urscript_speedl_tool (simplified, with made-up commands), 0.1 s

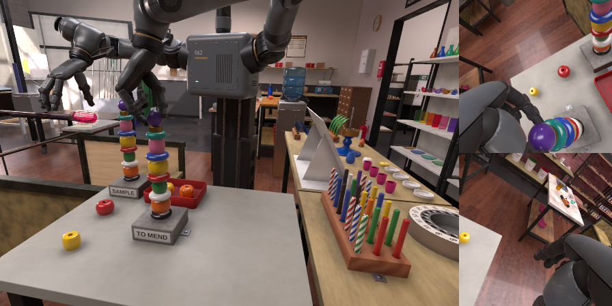R -472 93 729, 0 100 0, -43 0 -90, 96, tips 17 -13 122, 29 106 123, 6 107 125, -18 107 121. L -174 92 544, 40 91 -3, 91 -40 10, 17, tips 15 -23 123, 26 -69 124, 6 -44 71, -13 -41 63. Camera 401, 1 31 95, 100 -3 0

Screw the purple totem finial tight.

right: speedl(in_tool([0.000, 0.000, 0.000, 0.00, 0.00, 0.00]), a=5)
right: rq_move(0)
right: set_thumb([0.000, 0.000, 0.000])
right: set_index([0.000, 0.000, 0.000])
right: set_middle([0.000, 0.000, 0.000])
right: set_ring([0.000, 0.000, 0.000])
left: speedl(in_tool([0.009, -0.004, -0.003, 0.11, -0.61, 1.50]), a=5)
left: rq_move(252)
left: set_thumb([0.000, 0.000, 0.000])
left: set_index([0.000, 0.000, 0.000])
left: set_middle([0.000, 0.000, 0.000])
left: set_ring([0.000, 0.000, -0.014])
